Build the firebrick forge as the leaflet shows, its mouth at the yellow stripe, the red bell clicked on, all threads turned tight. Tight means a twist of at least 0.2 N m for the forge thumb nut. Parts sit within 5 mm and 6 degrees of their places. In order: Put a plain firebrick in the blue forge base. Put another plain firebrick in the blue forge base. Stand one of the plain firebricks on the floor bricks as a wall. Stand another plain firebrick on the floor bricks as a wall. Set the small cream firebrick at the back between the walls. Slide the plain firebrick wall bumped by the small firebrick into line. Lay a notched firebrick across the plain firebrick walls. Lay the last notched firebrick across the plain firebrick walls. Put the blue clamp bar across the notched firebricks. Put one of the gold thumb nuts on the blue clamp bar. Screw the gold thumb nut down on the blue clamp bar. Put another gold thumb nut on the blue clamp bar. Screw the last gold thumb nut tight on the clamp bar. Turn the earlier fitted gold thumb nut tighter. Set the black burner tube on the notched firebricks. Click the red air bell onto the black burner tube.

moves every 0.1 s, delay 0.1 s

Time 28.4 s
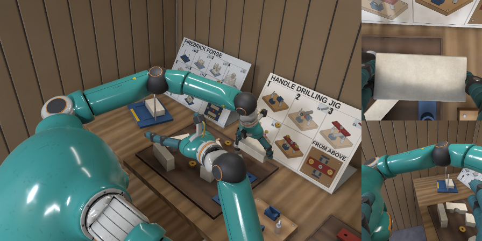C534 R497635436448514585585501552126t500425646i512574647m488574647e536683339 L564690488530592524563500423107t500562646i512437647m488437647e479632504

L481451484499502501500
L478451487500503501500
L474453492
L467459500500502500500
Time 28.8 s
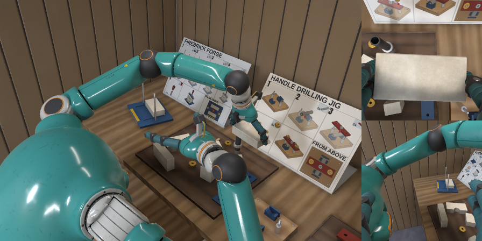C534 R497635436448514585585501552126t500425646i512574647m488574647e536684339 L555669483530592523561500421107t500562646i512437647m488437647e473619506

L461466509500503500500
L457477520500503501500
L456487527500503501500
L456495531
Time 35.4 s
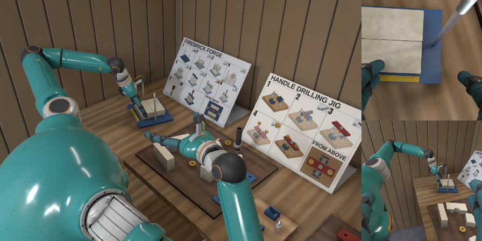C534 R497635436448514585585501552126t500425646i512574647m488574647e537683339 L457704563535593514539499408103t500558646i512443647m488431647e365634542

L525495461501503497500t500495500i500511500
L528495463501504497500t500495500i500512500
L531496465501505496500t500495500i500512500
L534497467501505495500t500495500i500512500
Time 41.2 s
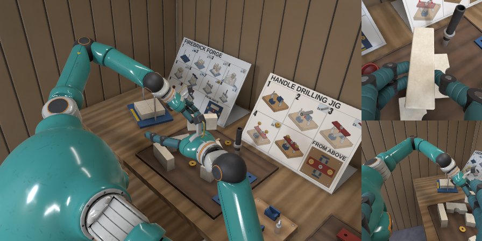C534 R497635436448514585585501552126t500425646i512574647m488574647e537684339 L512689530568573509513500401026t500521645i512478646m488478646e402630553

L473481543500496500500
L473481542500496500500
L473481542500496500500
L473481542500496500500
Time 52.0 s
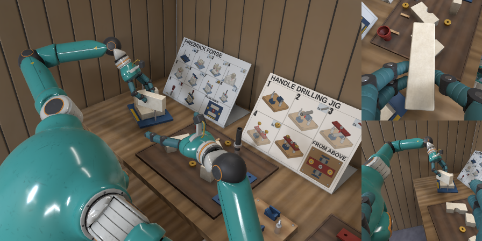C534 R497635436448514585585501552126t500425646i512574647m488574647e537684339 L464674550557579476462500408025t500521645i512478647m488478646e360638540

L485473540500482500500
L486477537500482500500
L487486534500482500500
L489496529500482500500
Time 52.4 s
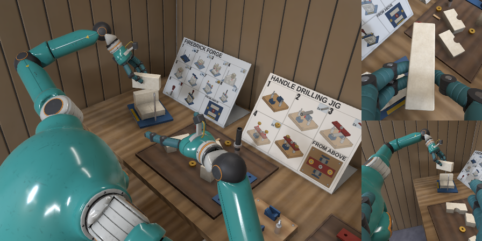C534 R497635436448514585585501552126t500425646i512574647m488574647e537683339 L458664566561579492488499401025t500521645i512478647m488478646e358639538

L492509523500481500500
L495521516500481500500e491505494
L497535509500482500500e490506493
L499545504501483500500e490503492
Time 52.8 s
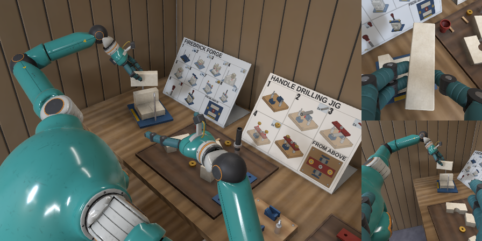C534 R497635436448514585585501552126t500425646i512574647m488574647e537683339 L455673574561579509516499401025t500521645i512478647m488478646e354640536

L500548501501484500500e492500493
L502544499500486500500e498499498
L504537499500490500500e501496501
L505530500500493500500e506495504
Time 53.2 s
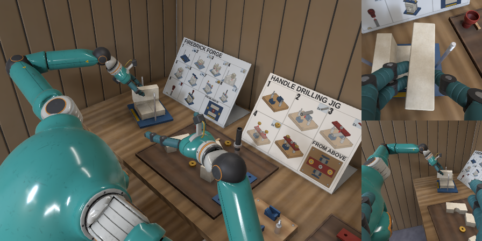C534 R497635436449514585585501552126t500425646i512574647m488574647e537683339 L456692575557579522536500407025t500521645i512478647m488478646e353639534

L506522500
L505514500
L503507500
hold
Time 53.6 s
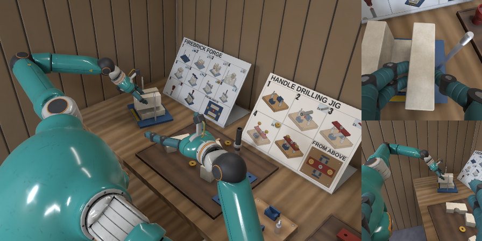C534 R497635436448514585585501552126t500425646i512574647m488574647e537683339 L458699575557579523538500408025t500521645i512478647m488478646e356638536

hold
hold
L505500501501498499500
L510501502501497499500
L510504501500497500500
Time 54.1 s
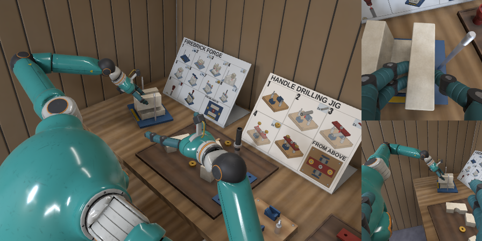C534 R497635436448514585585501552126t500425646i512574647m488574647e537683339 L459700575557579525540500408025t500521645i512478647m488478646e358637538

L507507500500498500500
L504508500
L501508500t500481493i500517494m500516494
Lt500494498i500506498m500506498
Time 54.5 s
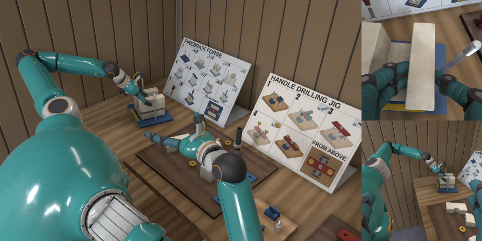C534 R497635436448514585585501552126t500425646i512574647m488574647e537683339 L462703575556579526542500409025t500521645i512478647m488478646e360637539

L499502500t500501500i500499500m500499500
L500500500t500502500i500498500m500498500
Lt500502500i500497500m500497500
Lt500503500i500496500m500496500
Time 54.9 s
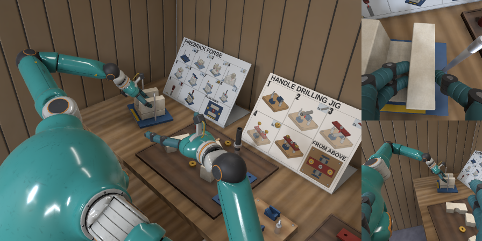C534 R497635436448514585585501552126t500425646i512574647m488574647e537683339 L462704575556579526542500409030t500524645i512476647m488476647e360637540

Lt500505500i500496500m500496500
hold
hold
hold
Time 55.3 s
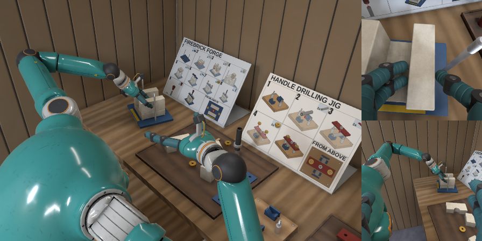C534 R497635436448514585585501552126t500425646i512574647m488574647e537684339 L462703575556579526542500409039t500529645i512472647m488472647e360637540

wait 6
L496493498
L492486496
L488480493
L488477490500501501500e484507489
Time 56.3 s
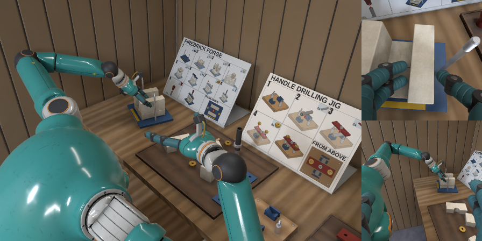C534 R497635436448514585585501552126t500425646i512574647m488574647e537684339 L459699574556579526542500409040t500529645i512472647m488472647e356637536

L496481480499505502500
L508489469498509504500
L519495462498512505500
L526498459498514506500t500503500i500497500m500497500
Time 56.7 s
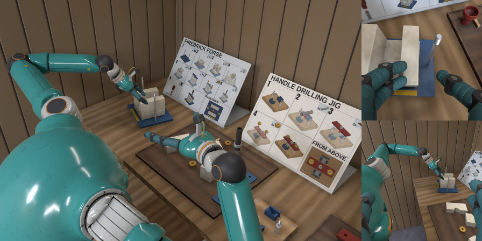C534 R497635436448514585585501552126t500425646i512574647m488574647e537684339 L460693564555581520534500406040t500529645i512472647m488472647e356637537

L529500458499515506500
L530500458499515506500
L530500458499515507500
L531500458499515507500
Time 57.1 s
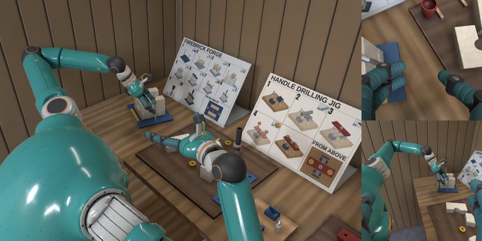C534 R497635436448514585585501552126t500425646i512574647m488574647e537683339 L472692545550586507512501401045t500532645i512469647m488469647e371633545

L531500458499514506500
L531500459500514506500e551486512
L531499459501515506500e554484508
L532498458501515506500e557485504
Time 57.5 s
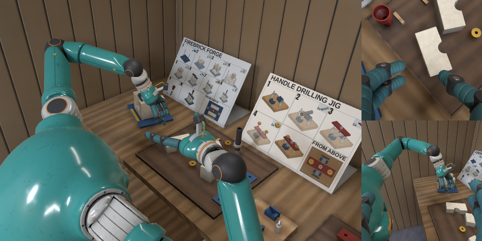C534 R497635436448514585585501552126t500425646i512574647m488574647e536683339 L485693527541591497490501400045t500532645i512469647m488469647e394627551

L531500458501514506500e558487499
L531500458501514506500
L531500458501515506500
L531501459502515506500
